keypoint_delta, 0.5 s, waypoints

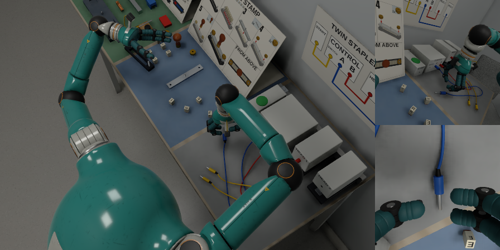R 53 1255 644, 0 100 0, -100 0 -5, 24, tips 0 -21 130, 12 20 131, -12 20 131. L -167 1058 879, 92 7 -38, -33 -39 -86, 126, tips 0 75 145, 12 -74 147, -12 -74 147. Base. Camera 1310, -6 88 47, 100 7 0

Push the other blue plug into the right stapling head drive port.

R498509499500500501500500501t500499500i500501499m500501500 L500500500 B500500500
